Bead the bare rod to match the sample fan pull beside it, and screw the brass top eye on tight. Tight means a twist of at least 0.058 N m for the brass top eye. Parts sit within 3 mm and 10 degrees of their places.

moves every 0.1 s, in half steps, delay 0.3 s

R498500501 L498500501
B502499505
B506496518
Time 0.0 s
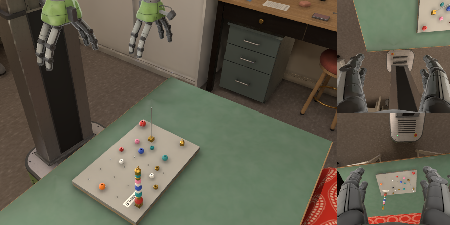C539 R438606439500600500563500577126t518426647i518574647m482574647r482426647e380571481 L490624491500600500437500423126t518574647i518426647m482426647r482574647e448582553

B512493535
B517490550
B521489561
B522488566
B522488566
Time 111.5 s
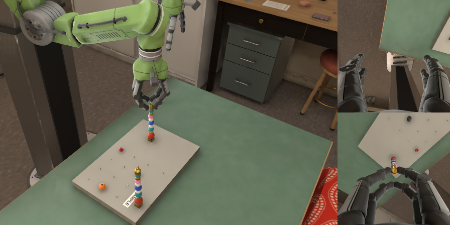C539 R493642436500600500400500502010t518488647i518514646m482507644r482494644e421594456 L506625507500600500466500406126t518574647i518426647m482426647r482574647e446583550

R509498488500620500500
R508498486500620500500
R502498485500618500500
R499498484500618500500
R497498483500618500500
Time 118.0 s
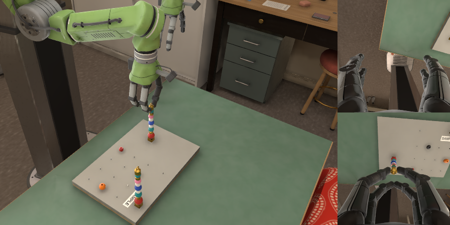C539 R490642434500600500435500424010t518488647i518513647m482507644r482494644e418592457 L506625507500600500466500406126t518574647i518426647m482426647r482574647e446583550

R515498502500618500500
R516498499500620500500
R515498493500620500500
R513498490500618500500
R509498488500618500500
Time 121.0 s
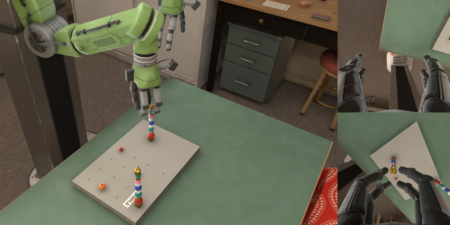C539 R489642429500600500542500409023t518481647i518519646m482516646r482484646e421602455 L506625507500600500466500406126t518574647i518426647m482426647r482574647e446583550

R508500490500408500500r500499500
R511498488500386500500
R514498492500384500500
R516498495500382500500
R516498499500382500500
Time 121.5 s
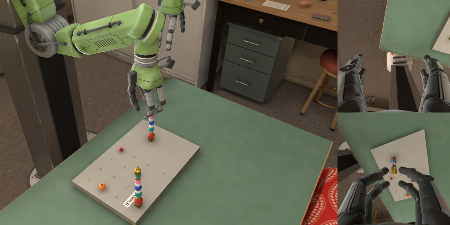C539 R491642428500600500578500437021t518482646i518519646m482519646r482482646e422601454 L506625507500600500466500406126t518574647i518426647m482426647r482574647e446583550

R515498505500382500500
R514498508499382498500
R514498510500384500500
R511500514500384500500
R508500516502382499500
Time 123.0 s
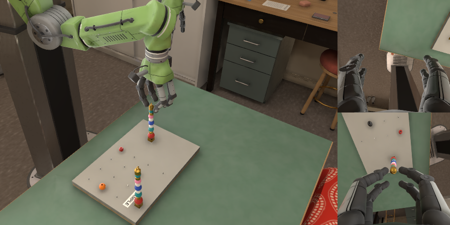C539 R496642435500600500414500551021t518482646i518519646m482519646r482482646e423595456 L506625507500600500466500406126t518574647i518426647m482426647r482574647e446583550

R481498495500384500500
R483498492500382500500
R485500491500384500500t500501500i500498500m500498500r500501500
R488500489500400500500t500502499i500497499m500497499r500503499
R492498491500420500500t500505499i500492498m500492498r500508498
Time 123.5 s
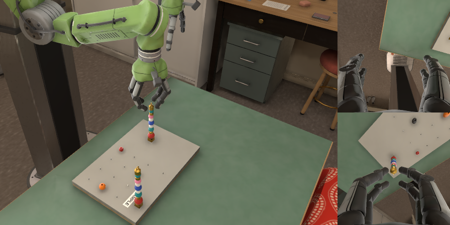C539 R491642435500600500415500448021t518482646i518519646m482519646r482482646e418592457 L506625507500600500467500406126t518574647i518426647m482426647r482574647e447583550

R494498494499454498500t500504501i500497501m500497501r500504501
R496500498500484500500i500497501m500498501
R498498501500498500500t500497501i500503501m500498501r500502501
Rm500496500r500504500
Rt500500499i500499499m500498500r500502499
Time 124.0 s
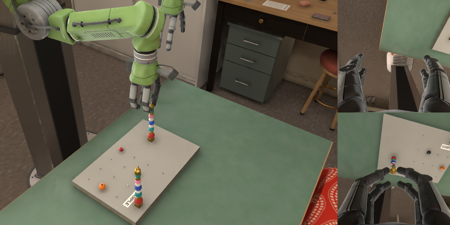C539 R489642433500600500469500405013t518485646i518515646m482514646r482487646e417590457 L506625507500600500466500406126t518574647i518426647m482426647r482574647e447583550

Rt500507498i500493498m500496498r500505498
Rt500511497i500488496m500492496r500508496
Rt500500501i500501501m500498501r500501501
Rt500501499i500497499m500498500r500501500
Rt500504498i500491497m500495499r500505499
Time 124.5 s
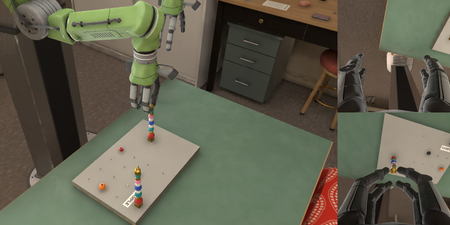C539 R489642433500600500469500405012t518486646i518514646m482510645r482490645e417590457 L506625507500600500466500406126t518574647i518426647m482426647r482574647e446583550

Rt500507497i500488495m500492496r500508496
R499500503500508500500t500508497m500492496r500508496
R503500508500548500500
R506498513500592500500m500493497r500507497
R508498514500612500500
R512498511499618498500
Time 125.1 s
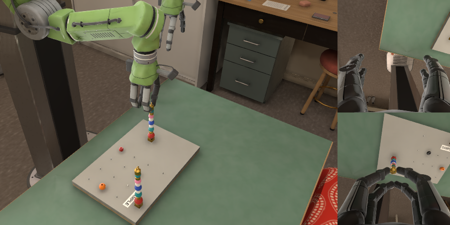C539 R489642433499600500463500407011t518486646i518513646m482506644r482494644e417590457 L506625507500600500466500406126t518574647i518426647m482426647r482574647e446583550

R514498508500618500500
R515498505500618500500
R516498499500618500500
R517498497500618500500
R515498493500618500500
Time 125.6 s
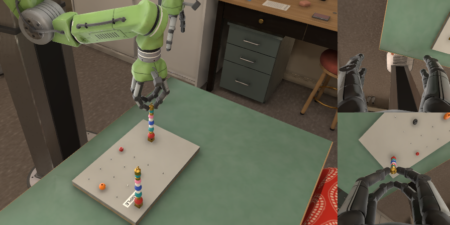C539 R493642436500600501401500486010t518486646i518513646m482506644r482494644e420594456 L506625507500600500466500406126t518574647i518426647m482426647r482574647e446583550

R513498490500616500500
R509498488500616500500
R505498485500618500500
R502498485498618501500
R499498484498618501500
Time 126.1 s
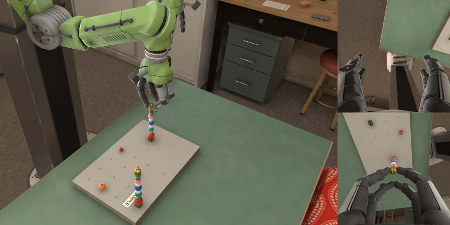C539 R497642434500600501442500581010t518486646i518513646m482506644r482494644e425596455 L506625507500600500466500406126t518574647i518426647m482426647r482574647e446583550

R495498484500618500500
R492498484500616500500
R489498486500616500500
R484498489500618500500
R482498494500618500500
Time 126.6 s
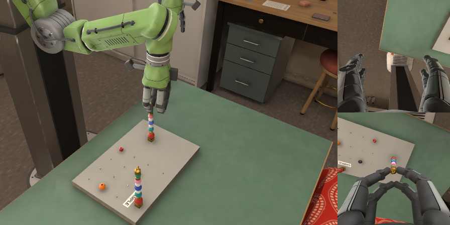C539 R497642430500600500546500589010t518486646i518513646m482506644r482494644e426598453 L506625507500600500466500406126t518574647i518426647m482426647r482574647e446583550

R483498496500618500500
R481500500500618500500
R480500503500616500500
R481498507500618500500
R483498511500614500500t500506498i500492497m500495498r500505498
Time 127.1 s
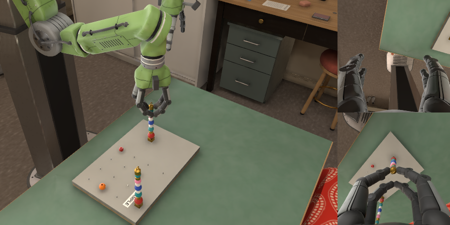C539 R493642427500600500600500500010t518486646i518513646m482506644r482494644e424601454 L506625507500600500466500406126t518574647i518426647m482426647r482574647e446583550

R489498512500600500500t500502499i500497499m500498499r500502499
R492498510501580502500t500499500i500501500m500501500r500499500
R494498506501546502500t500499500i500501500m500501500r500499500
R497500502500516500500t500498500i500502500m500502500r500498500
Rt500498500i500502500m500502500r500498500
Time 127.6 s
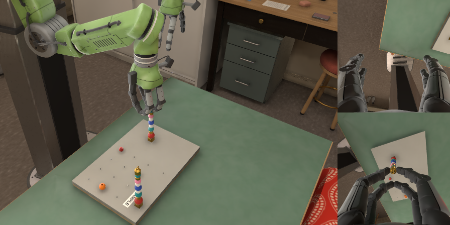C539 R490642429500600500554500416012t518486646i518513646m482507645r482494645e421602455 L506625507500600500467500406126t518574647i518426647m482426647r482574647e446583550

Rt500496500i500504500m500504500r500496500
R498498501t500498500i500503500m500503500r500497500
Rm500507501r500493501
Rm500507501r500493501
Rm500506501r500494501
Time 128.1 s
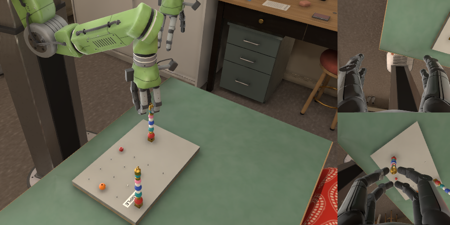C539 R489642429500600500542500409019t518482646i518517646m482510645r482490645e420602455 L506625507500600500466500406126t518574647i518426647m482426647r482574647e446583550

R500500500500492500500m500504501r500496501
R502500496500452500500
R508498490500410500500r500498501
R511498488500390500500
R514500492500386500500
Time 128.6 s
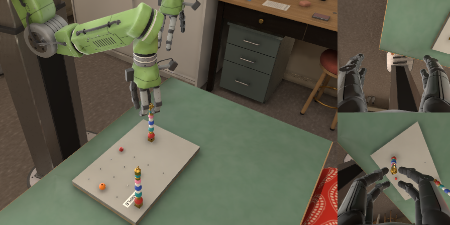C539 R489642429500600500548500412021t518482646i518518646m482517646r482483646e421602455 L506625507500600500466500406126t518574647i518426647m482426647r482574647e446583550

R514500496500384500500
R516498499499384498500
R517498504501384497500
R515498505500384500500
R511498510500384500500
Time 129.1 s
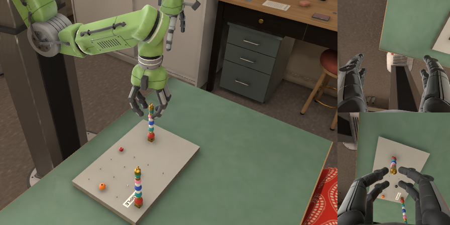C539 R493642427499600500600501496021t518482646i518518646m482518646r482481647e424600454 L506625507500600500466500406126t518574647i518426647m482426647r482574647e446583550

R510500513500384500500
R508500516500386500500
R506498517500386500500
R502498518500384500500
R497498518502384499500
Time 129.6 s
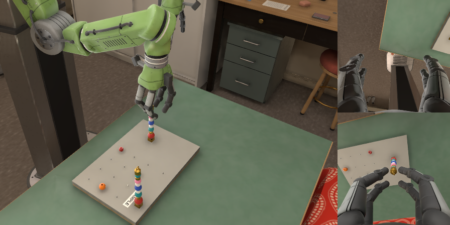C539 R497642429500600500550500586021t518482646i518518646m482518646r482481647e427598454 L506625507500600500466500406126t518574647i518426647m482426647r482574647e446583550

R492500517502386499500
R491498515499386498500
R488498515499384498500
R484500512500384500500
R482500509500384500500
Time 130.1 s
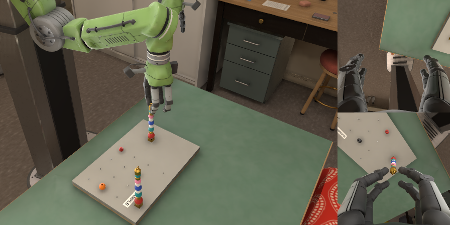C539 R497642434500600500449500586021t518482646i518518646m482518646r482481647e424596455 L506625507500600500466500406126t518574647i518426647m482426647r482574647e446583550

R482498504500384500500
R481498500500384500500
R482500497500386500500
R482500494500386500500
R485498491500388500500t501501500i500499500m500499500r500502499
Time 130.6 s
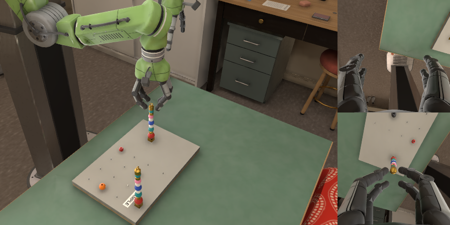C539 R493642436500600500400500495021t518482646i518518646m482518646r482481647e420593456 L506625507500600500467500406126t518574647i518426647m482426647r482574647e446583550

R486498490500400500500t501503499i500496499m500496499r500506498
R490498492500420500500t500502500i500499500m500499500r500503500
R494500494500456500500t500504500i500496500m500496500r500504500
R497500499500484500500i500497501m500497501r500503501
R498500501t500504501m500496501r500504501
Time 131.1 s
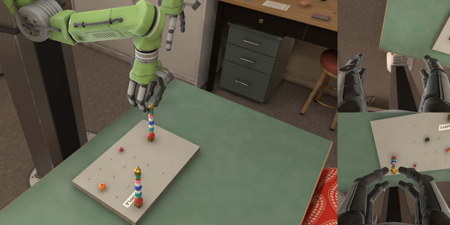C539 R489642434500600500449500414017t519483646i518516646m482516646r482484646e417590457 L506625507500600500467500406126t518574647i518426647m482426647r482574647e447583550

Rt500499500i500501500m500496500r500504500
Rt500501499i500497499m500497499r500502499
Rt500505498i500492497m500493497r500506497
Rt500508496i500488495m500490495r500509495
R499498503500508500500t500508497
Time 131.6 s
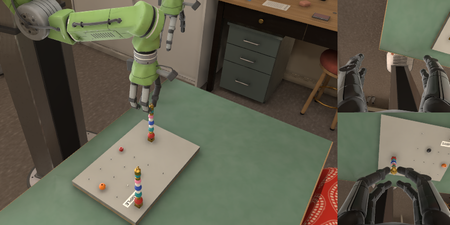C539 R489642433500600500461500408014t518486647i518515647m482512647r482489647e417590457 L506625507500600500466500406126t518574647i518426647m482426647r482574647e446583550

R503498508500548500500t500508497i500488496r500506498
R507498512500592500500i500489496m500495498
R512498511500612500500
R514498510499616498500
R514498508499616498500e515518498
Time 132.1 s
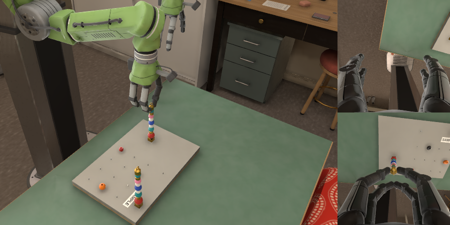C539 R490642434499600500440500420010t518487646i518513646m482506644r482494644e418591457 L506625507500600500466500406126t518574647i518426647m482426647r482574647e446583550

R517498504500616500500
R516498499500614500500
R514498496500616500500
R512498493500616500500
R511498488500616500500
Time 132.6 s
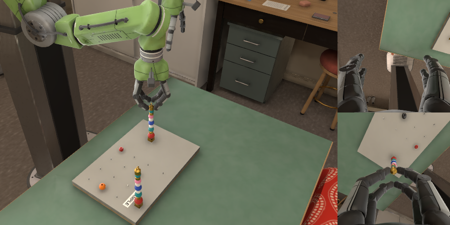C539 R494642436500600500401500514010t518487646i518513646m482507644r482494644e422595456 L506625507500600500466500406126t518574647i518426647m482426647r482574647e447583550

R509498485500616500500
R505498485500616500500
R502498485500614500500
R499498484500616500500
R495498484500616500500
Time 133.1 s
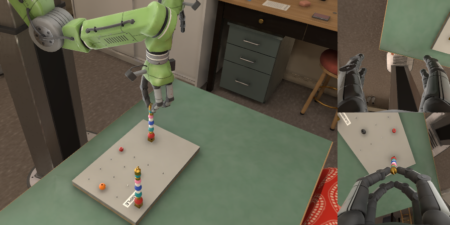C539 R498642433500600500466500594010t518487646i518513646m482507644r482494644e426598454 L506625507500600500466500406126t518574647i518426647m482426647r482574647e447583550

R491498485498616501500
R487498487500614500500
R485498491500614500500
R482498494500616500500
R482498497500616500500
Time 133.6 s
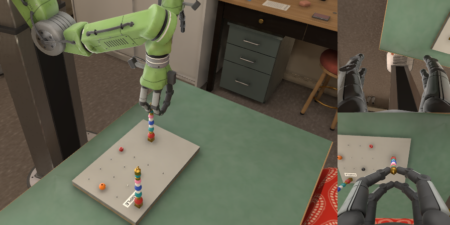C539 R497642428500600500566500575010t518487646i518513646m482507644r482494644e426600453 L506625507500600500466500406126t518574647i518426647m482426647r482574647e447583550

R481498500500616500500
R482498504500616500500
R483498506500616500500
R485498509500612500500t500506498i500492497m500496498r500504498
R489498512500598500500t500502499i500497499m500499499r500501499
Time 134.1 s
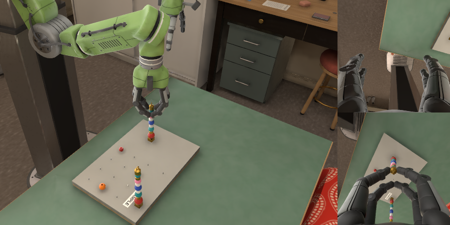C539 R492642427500600500597500477010t518487646i518513646m482507644r482494644e423602454 L506625507500600500466500406126t518574647i518426647m482426647r482574647e447583550

R490498511500580500500t500499500i500501500m500501500r500499500
R494498506501546502500t500499500i500501500m500501500
Rt500498500i500502500m500502500r500498500
R498500501500502500500t500498500i500502500m500503500r500497500
Rt500496500i500504500m500504500r500496500
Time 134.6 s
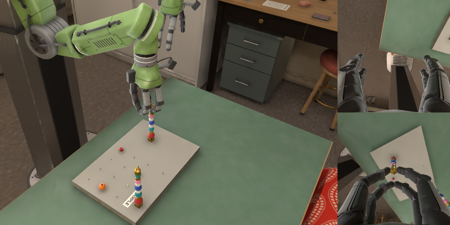C539 R489642429500600500545500410013t518486646i518515646m482508644r482493644e421603455 L506625507500600500466500406126t518574647i518426647m482426647r482574647e447583550

Rt500498500i500502500m500506501r500493501
Rt500498500i500502500m500506502r500493502
Rm500506502r500493502
hold
R500498500500492500500m500503501r500497501
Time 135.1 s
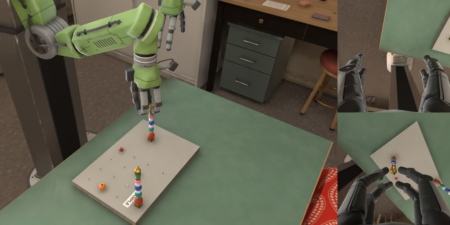C539 R489642429500600500542500409020t518482647i518518646m482513644r482488645e421603455 L506625507500600500466500406126t518574647i518426647m482426647r482574647e447583550

R502496496500454500500
R505494490500414500500
R510492489500394500500m500501500r500499500
R513492490500390500500
R515492493500390500500
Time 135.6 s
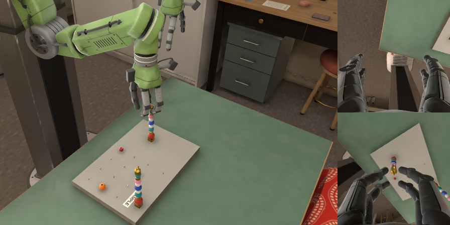C539 R490642429499600500562500421021t518481647i518518646m482518646r482482647e422603455 L506625507500600500466500406126t518574647i518426647m482426647r482574647e447583550

R515492498500388500500
R515492502502388499500
R516492507502390499500
R512492509499390498500
R512496511499390498500
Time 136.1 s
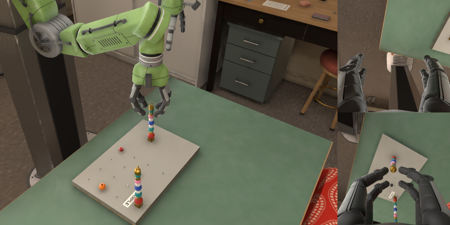C539 R494640427499600500599501512021t518481647i518518646m482519646r482481647e426600453 L506625507500600500466500406126t518574647i518426647m482426647r482574647e447583550

R509498515500390500500
R508498516500390500500
R502498518500390500500
R499498517500390500500
R494498518500390500500
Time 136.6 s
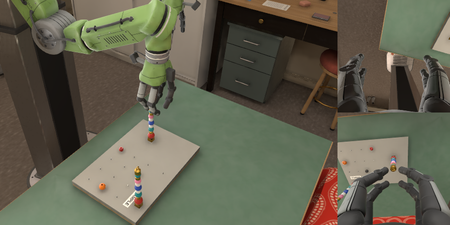C539 R498639430500600500541500591021t518481647i518518646m482519646r482481647e427597453 L506625507500600500466500406126t518574647i518426647m482426647r482574647e447583550

R493498516500392500500
R492500514500404500500
R491500512502424499500
R494500506502458499500
R497498502500486500500
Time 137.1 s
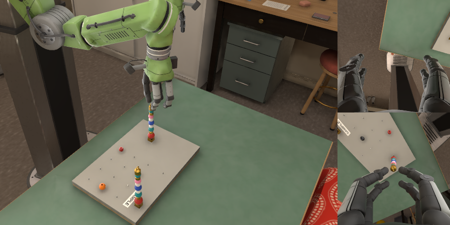C539 R497639434500600500445500583021t518481647i518518646m482519646r482481647e425595455 L506625507500600500466500406126t518574647i518426647m482426647r482574647e447583550

hold
hold
hold
R499498498499504498500t500502499i500498499m500498499r500503499
R498500497499508498500t500507498i500491497m500491497r500510497
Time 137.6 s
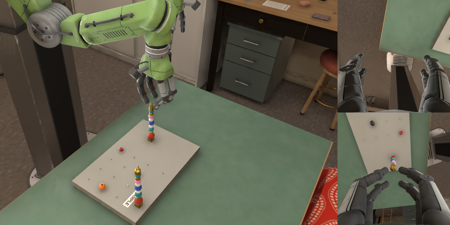C539 R496639435500600500424500565021t518481647i518518646m482519646r482481647e424594455 L506625507500600500467500406126t518574647i518426647m482426647r482574647e447583550

Rt500504500i500496500m500496500r500505500
Rt500503501i500497501m500497501r500503501
Rt500502502i500499502m500499502r500501502
Rt500504501i500497501m500497501r500504501
Rt500505500i500495500m500495500r500505500
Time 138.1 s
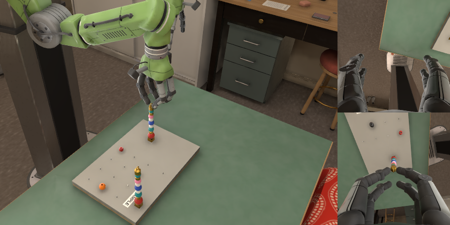C539 R496639435500600500427500568012t518486646i518514646m482514646r482487646e424595455 L506625507500600500466500406126t518574647i518426647m482426647r482574647e447583550

Rt500506500i500495500m500495500r500506500
Rt500506500i500495500m500495500r500506500
Rt500501500i500499500m500495500
Rt500506497i500491496m500493497r500508496
R498500501t500507496i500489495m500492496r500508495
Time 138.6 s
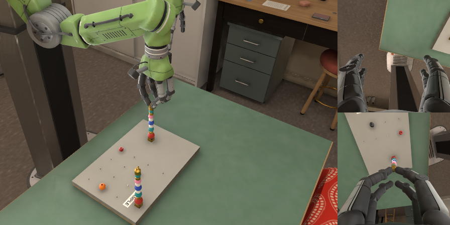C539 R496639435500600500427500568003t518492648i518510647m482509647r482493647e424595455 L506625507500600500466500406126t518574647i518426647m482426647r482574647e447583550

Rt500509497i500489496m500491496r500509496
Rt500508497i500488495m500491496r500509496
Rt500509497i500487495m500490496r500510496
Rt500509496i500485494m500489495r500512495
R498500501500504500500t500510495i500484493m500487494r500513494
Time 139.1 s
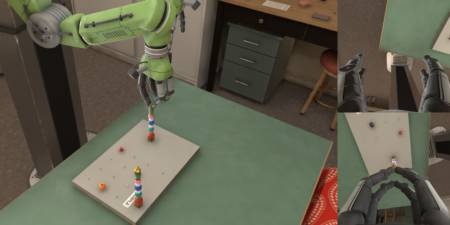C539 R496639435500600500427500568000t518493647i518510647m482507646r482495646e424594455 L506625507500600500466500406126t518574647i518426647m482426647r482574647e447583550

R499500498500516500500t500511495i500482492m500486493r500514493
R502500496500532500500t500512494i500481491m500485493r500515492
R503500493500550500500t500513494i500480490m500484492r500516491
R505500492500564500500t500514493i500479489m500482491r500518491
R504500488499580498500i500477488m500481490r500519490
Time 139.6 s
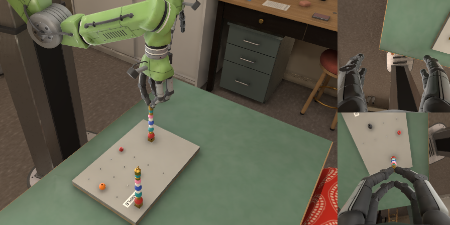C539 R497639434500600500436500576000t518494647i518509647m482506646r482495646e425595455 L506625507500600500466500406126t518574647i518426647m482426647r482574647e447583550

R503500486499592498500t501515492i500476487m500480489r500520489
R500500486500598500500t501516492i500475487m500479489
R497498483500598500500t501517491i500474486m500478488r500522487
R493498485499598498500t500518491i500473485m500477487r500523487
R492498486497598499500t500518490i500472484m500476486r500524486
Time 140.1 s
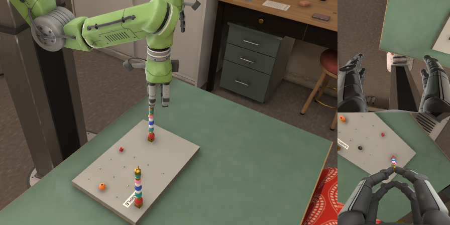C539 R498639431500600500506500600000t518494647i518509647m482506646r482496646e427597454 L506625507500600500466500406126t518574647i518426647m482426647r482574647e447583550

R490498487498598501500t500519489i500470483m500475485r500525485
R488500489500598500500t501520489i500469482m500473484r500526484
R486500492500598500500t501521488i500468480m500472483r500527482
R482498494498596501500i500467480r500528482
R483498496498586501500t500522487i500466478m500471481r500530480
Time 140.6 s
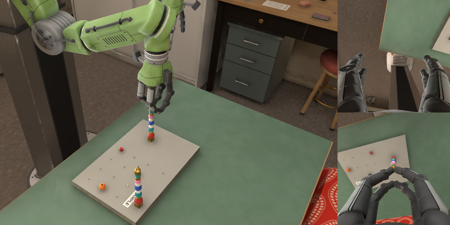C539 R496639427500600501583500556000t518494647i518509647m482506646r482496646e427599453 L506625507500600500467500406126t518574647i518426647m482426647r482574647e447583550

R487500498498572501500t500523487i500465478m500470481
R489500502498558501500t501523486i500464477m500469480r500531479
R490500504501548502500t501522488i500466479m500471482r500529482
R492500503501538502500t501515492i500475486m500479489r500521489
R494500501498530501500t501513494i499478489m500483491r500517491
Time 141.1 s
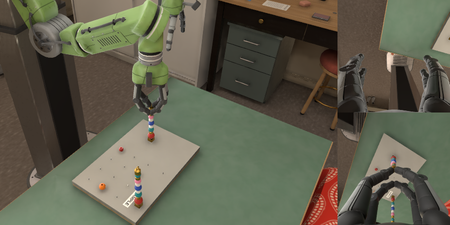C539 R493639426501600500599499486000t517494647i518509647m482506646r482496646e424601454 L506625507500600500467500406126t518574647i518426647m482426647r482574647e447583550

R494500501498518501500
Rt501514493i499476487m500481490r500520489
R498500501t501517491i499472484m500477487r500523486
Rt501520489i499469481m500473484r500527483
Rt501522487i499465478m500470481r500530480
